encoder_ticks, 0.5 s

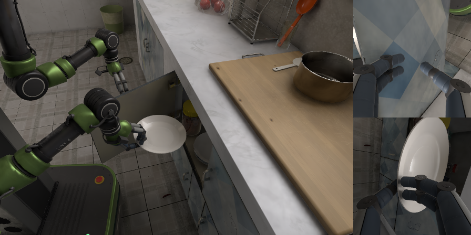R joints -42 -8 113 -2 -102 9, 412 45 305, 59 35 -73, 61 40 69, 0, tips 0 -23 149, 12 -8 133, -12 -9 132. L joints 48 -17 117 5 -103 -111, 308 327 287, 31 -64 -71, -31 63 -71, 26, tips 0 22 145, 12 -21 146, -12 -21 147. Torso joints 482. Camera 488 -463 924, 6 70 -71, 100 -5 3
1572,1955,3339,2022,886,2153,0,0,-23,149,12,-8,133,-12,-9,132,2598,1860,3382,2101,877,781,26,0,22,145,12,-21,146,-12,-21,147,482

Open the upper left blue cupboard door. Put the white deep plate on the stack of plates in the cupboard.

1572,1951,3337,2021,896,2153,0,0,-8,145,12,-20,121,-12,-21,121,2598,1859,3378,2100,883,780,26,0,22,146,12,-21,146,-12,-21,147,430
